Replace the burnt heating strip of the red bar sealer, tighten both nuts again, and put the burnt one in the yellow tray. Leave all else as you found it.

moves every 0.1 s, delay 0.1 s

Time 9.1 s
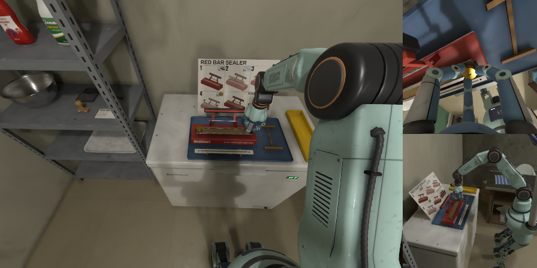C552 R557644369500600500564500424021t500482646i510514645m481506646e555532297 E500552

R499500500500464500500i488479489m526497488
R500500499500477500500i488478489
R500500500t500514493i489482490m520495490
Rt500516492i483483488m518491490
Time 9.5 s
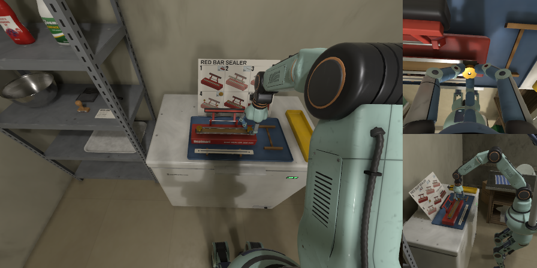C552 R557644369500600500590500456020t500481646i516509646m486511645e555532297 E500552

Rt500517492i481484487m516489490
R501500502500498500500t500516492i482485488m514489491
R501500502500486500500t500514494i484486490m512490493
R500500502500473500500t500513494i486487491m511492494
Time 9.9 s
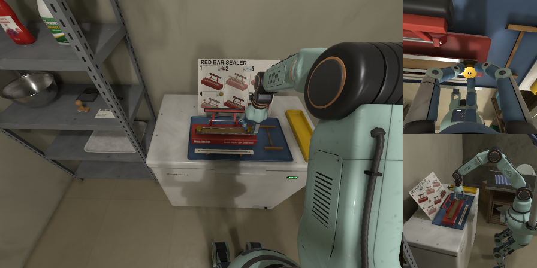C552 R557644369500600500592500460020t500481646i516509646m486511645e555532297 E500552

R500500501500460500500t500512495i487487492m510493495
R500500501500451500500i488487493m510493495
R500499501500448500500t500511495i489488493m509493495
R500499501500448499500
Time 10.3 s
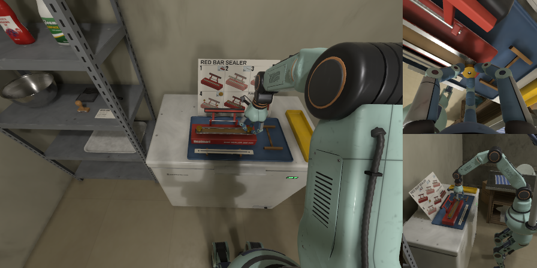C552 R557643369500600500597500522021t500481647i516509646m485510646e555532297 E500552

R500500501500447499500m508493495
R500500500500447500500i490488493m508494496
R500500500500447500500
R500500500500447499500t500511495m507494496
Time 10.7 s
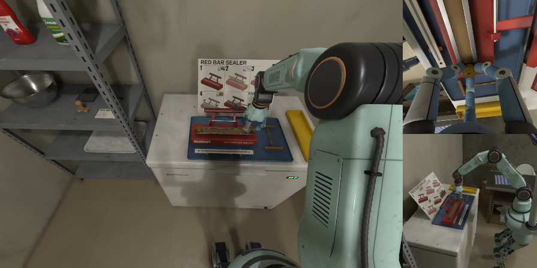C552 R557643369500600500552500585021t500480647i516509646m485510646e555532297 E500552

R500499500500447499500
R500500500500448500500
R500500499500448500500
R500499499500447499500
